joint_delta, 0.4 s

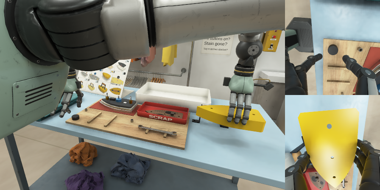R joints 119 70 -126 79 -84 11 -81, 490 -572 140, -1 -1 -100, -100 3 1, 107, tips 0 -64 145, 23 61 147, 0 61 147, -23 57 147. L joints 104 31 -114 122 -69 1 -2, 421 119 76, 0 -1 -100, 100 -2 0, 50, tips 0 35 145, 23 -102 129, 0 -33 147, -23 -100 131. Torso joints 707. Base. Camera -168 -405 417, 89 28 -35, 31 -95 3

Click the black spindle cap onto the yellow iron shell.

R501500500500499500500485t500537500i500478502m500480502r500477501 L472494487481513473490501t500500500i500500500m500500500r500497497 B500500500
